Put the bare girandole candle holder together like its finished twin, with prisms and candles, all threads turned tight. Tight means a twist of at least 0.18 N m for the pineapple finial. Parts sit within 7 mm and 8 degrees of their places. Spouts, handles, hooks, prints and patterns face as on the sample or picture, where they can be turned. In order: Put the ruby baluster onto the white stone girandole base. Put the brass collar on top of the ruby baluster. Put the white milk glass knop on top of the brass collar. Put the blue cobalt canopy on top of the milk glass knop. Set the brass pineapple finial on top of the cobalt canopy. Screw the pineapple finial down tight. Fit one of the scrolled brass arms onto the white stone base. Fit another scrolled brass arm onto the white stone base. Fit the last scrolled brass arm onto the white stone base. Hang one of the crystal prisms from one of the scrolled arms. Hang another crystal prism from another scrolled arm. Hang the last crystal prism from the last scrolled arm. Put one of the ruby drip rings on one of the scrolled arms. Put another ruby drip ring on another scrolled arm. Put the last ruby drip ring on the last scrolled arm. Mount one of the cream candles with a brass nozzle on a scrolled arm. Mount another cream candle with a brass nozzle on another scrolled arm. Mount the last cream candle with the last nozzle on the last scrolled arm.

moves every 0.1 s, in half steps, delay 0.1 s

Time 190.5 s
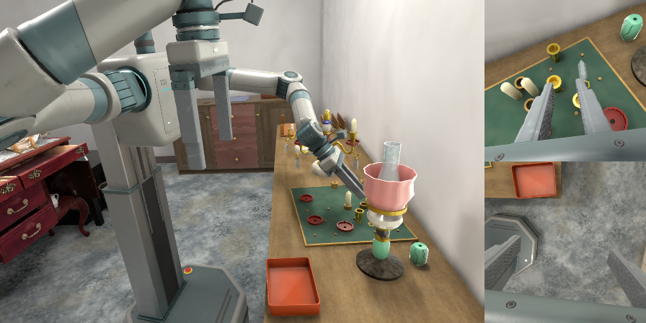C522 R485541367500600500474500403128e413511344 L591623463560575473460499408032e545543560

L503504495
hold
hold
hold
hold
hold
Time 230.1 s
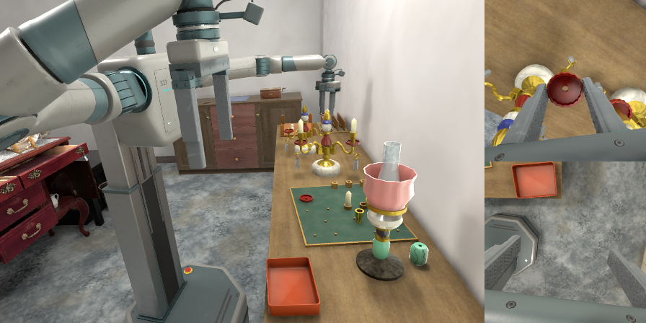C522 R485541368500600500474500403128e413512344 L604595628498600501552502415052e520525636

hold
L496514501
L496532501
L497548503
L497552503
L496550501
L496544501e504514493
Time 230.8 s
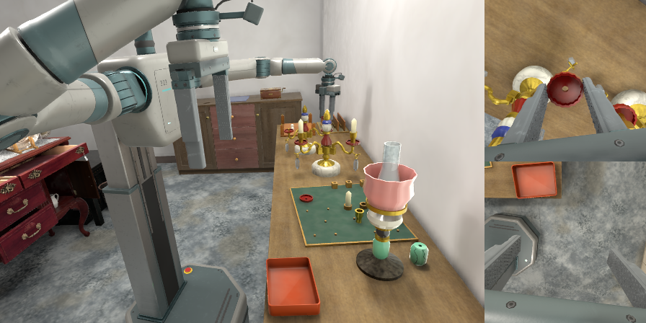C522 R485541368500600500474500403128e413512344 L604600629497600501552502415052e521528636

L496536499
L496528501
L496528499
L496530501
L498530499
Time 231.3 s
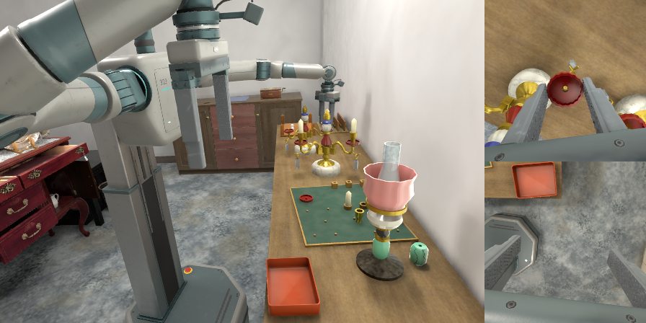C522 R485541368500600500474500403128e413511344 L603608629497600501552502415052e521530636

L498526500
hold
L498508500
hold
hold
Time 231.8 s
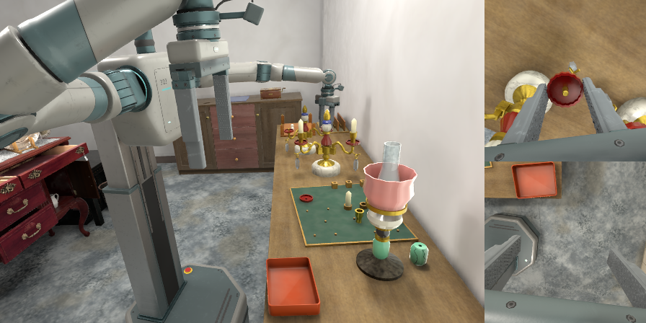C522 R485541368500600500474500403128e413511344 L603613629497600501552502415052e521532635

L498500499500500500512
hold
hold
hold
L496492501
L498472500
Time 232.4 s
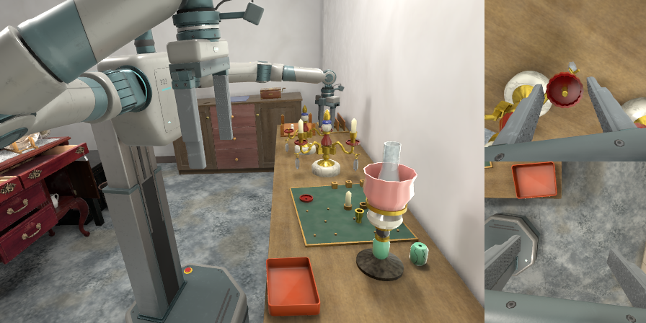C522 R485541368500600500474500403128e413511344 L603614629497600501552502415064e521532635

L498444499
L497410488
L492384475
L490366461e497446505
L486360452500500498504e500440502
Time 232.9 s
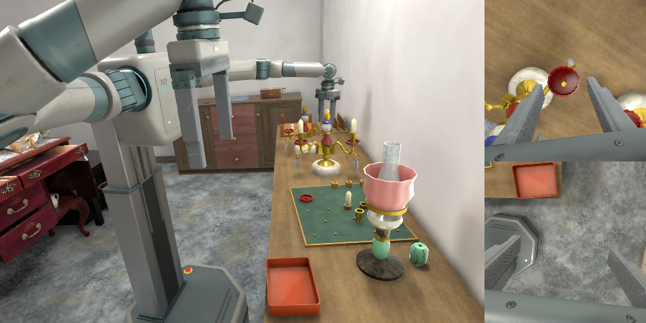C522 R485541368500600500474500403128e413511344 L603603627498600501552502415064e520528636

L481362441
L474370430501500498500
L464390412
L453414394501500498500
L444442380501502498500
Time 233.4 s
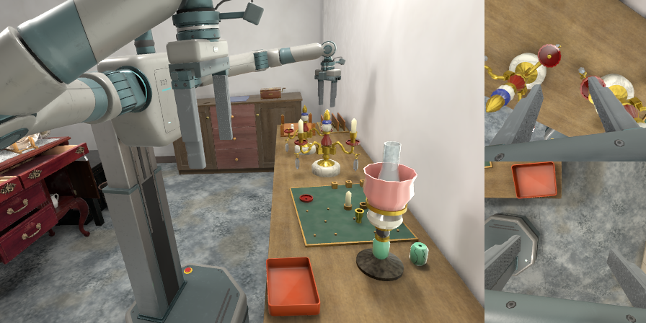C522 R485541368500600500474500403128e413512344 L601580617499600501552502415068e519518638

L437462371
L432478368501502498500e508488490
L433484364
L433492362500500498500
L435498362499500496500
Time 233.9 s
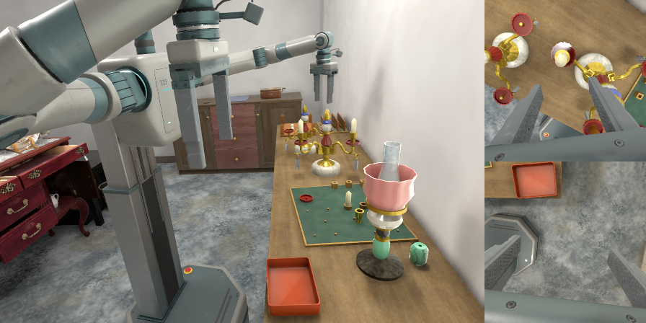C522 R485541368500600500474500403128e413511344 L589570592502600504551502414068e519515638

L437512363
L437524363499502496500
L440538365e544510444
L443546368500502498500e545512439
L444558374500500498500e546518435
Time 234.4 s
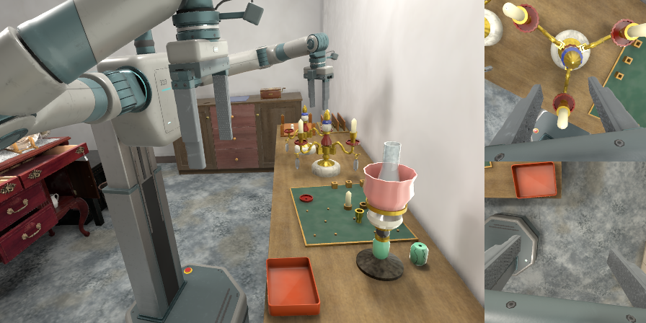C522 R485541368500600500474500403128e413511344 L578572565505600504551501414068e525516631

L447570379500500498500e546524429
L449584387500500498500
L454596396500502498500
L456604404501502498500
L459608407
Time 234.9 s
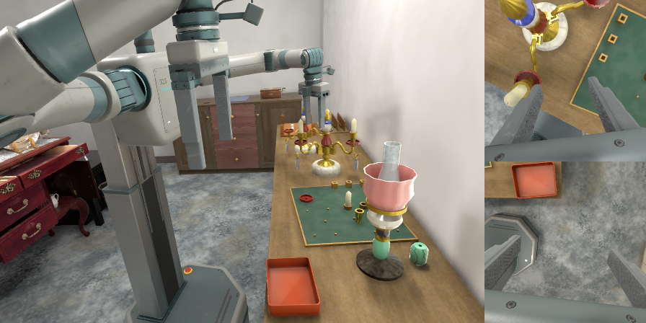C522 R485541368500600500474500403128e413511344 L569586542506600505551501414068e533520618

L459612409499500496500
L459612409499500496500
L459612411e525564420
L459612411499502496500e523562412
L461614411
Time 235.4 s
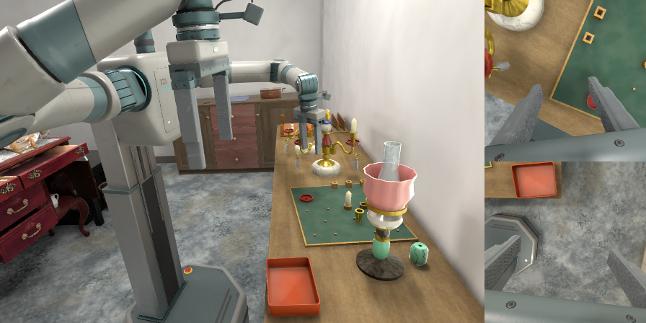C522 R485541368500600500474500403128e413511344 L561607524508600506551501414068e539532603

L461612411
L462608415499500496500
L464602420
L469584433
L475562450500500498500
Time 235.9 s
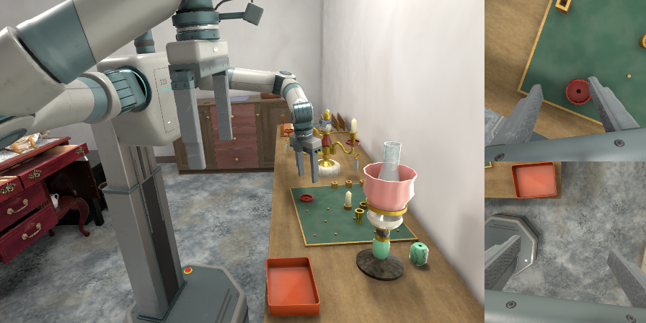C522 R485541367500600500474500403128e413511344 L554629507509599506550501413068e542545586

L485538471
hold
hold
hold
hold
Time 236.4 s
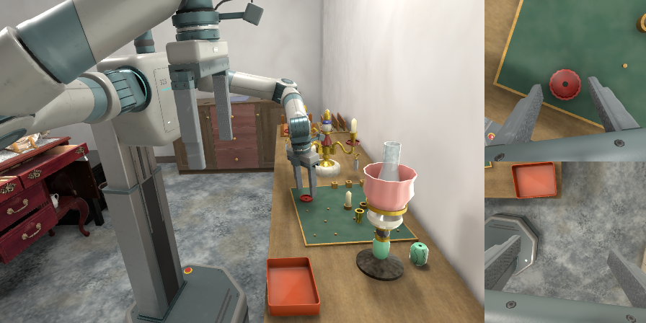C522 R485541367500600500474500403128e413511344 L551637500510599506550500414068e542551579

hold
hold
hold
L501498504
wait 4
L499520504e499506494
L501540506500502498500
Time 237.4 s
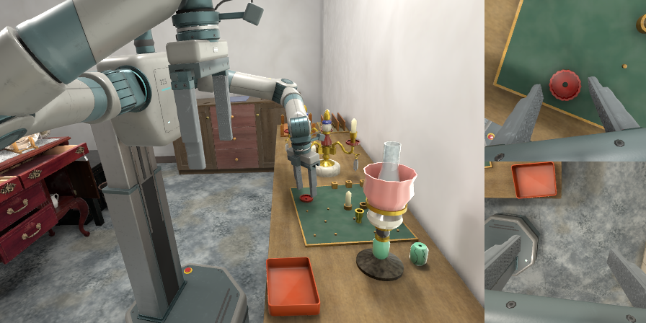C522 R485541368500600500474500403128e413511344 L552637500510599506550500413068e542551579

L502552508
L503546505
L501530504
hold
hold
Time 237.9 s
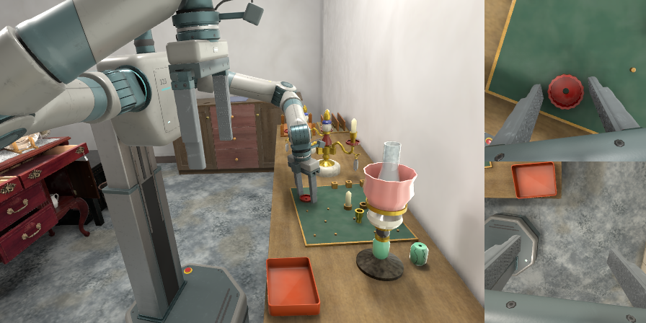C522 R485541368500600500474500403128e413511344 L552645501511599506549500413068e541555579

L500500502500500500500
L500498502500500500460
L499498502500500500460
L499498502500500500460
L499498502500500500490
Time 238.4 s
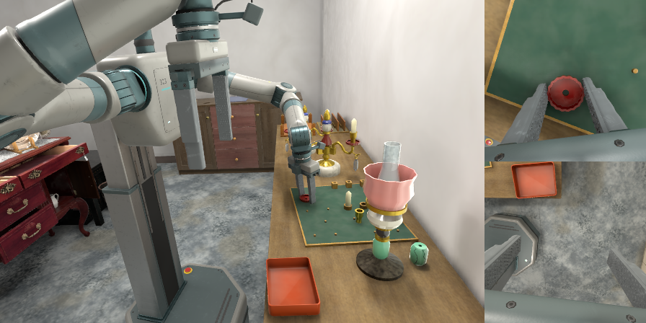C522 R485541367500600500474500403128e413511344 L552646501511599506549500413052e541555579

L499498502500500500490
L499498502500500500490
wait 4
L499472502
L502444508
L512412530e511446534
L523394558e509432560
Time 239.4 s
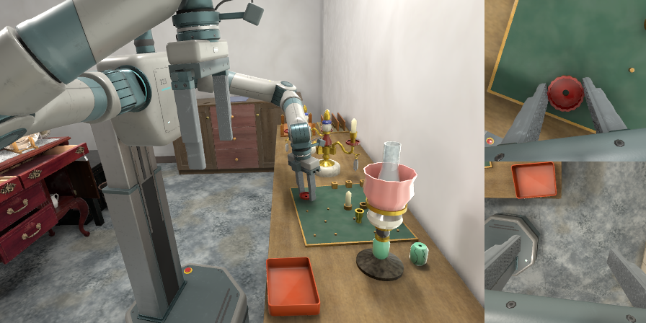C522 R485541367500600500474500403128e413511344 L553643501511599506549500413051e541554579

L532384581e504422582
L538382594e497422589
L539382600
L540382601
L537380600
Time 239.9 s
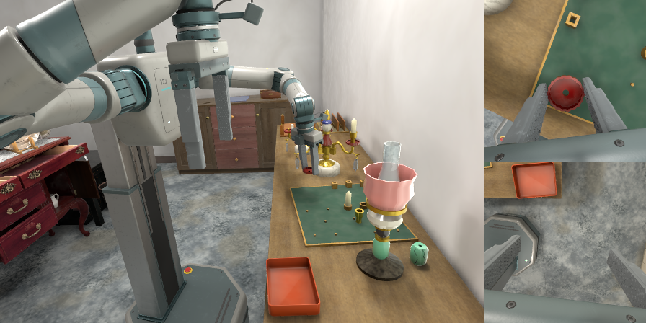C522 R485541368500600500474500403128e413511344 L559620517511599506549500413051e541540594

L535380600500498500500
L534382603
L532382603e467434582
L532382603e462436581
Re500494500 L530384606e459438576
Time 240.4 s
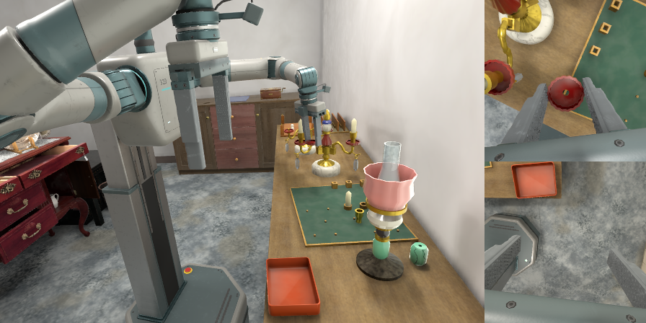C522 R485541368500600500474500403128e413511344 L566598536511599506550499413051e536527612

L532390612
L531398618
L531410626
L531422634499500502500
L531438643
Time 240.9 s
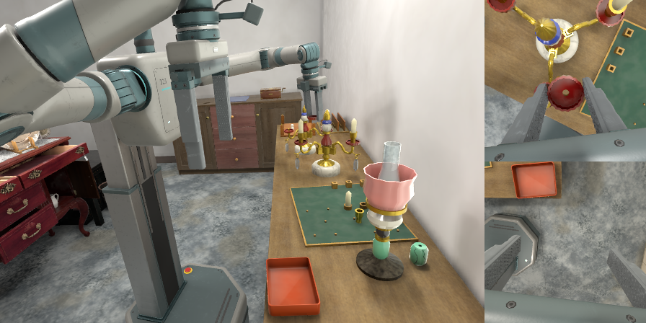C522 R485541368500600500474500403128e412510344 L572578557511599505550499413051e527517628

L529452649498498500500e434488576
L527472652
L524488655
L522500655
L519508658
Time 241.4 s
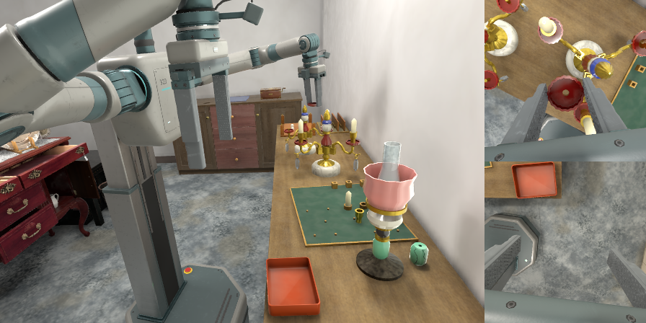C522 R485541368500600500474500403128e412511344 L578571586510599504551498414051e514515643

L515512659
L513514660
L508516659500498500500e441506544
L506516657
L504516658
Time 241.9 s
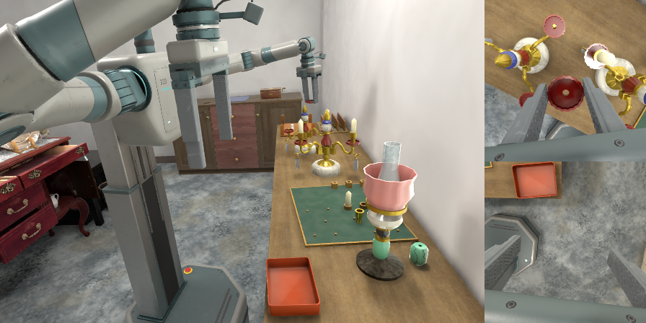C522 R485541368500600500474500403128e412511344 L581573616510599504551498414051e502518653

L500516659
L498520657
L493526654
L491542648
L489558641
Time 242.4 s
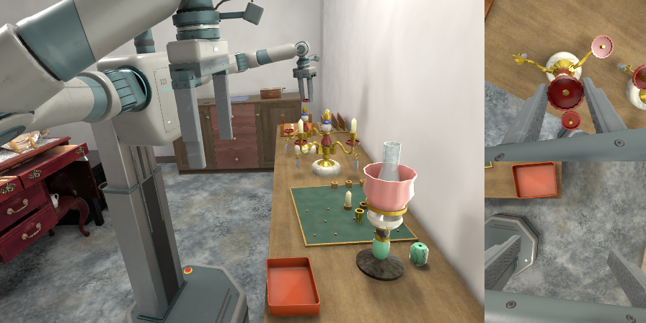C522 R485541368500600500474500403128e413511344 L581578646509599503551498414051e492520659

L489574630
L488580616500498500500
L488572594
L489556571
L492534543
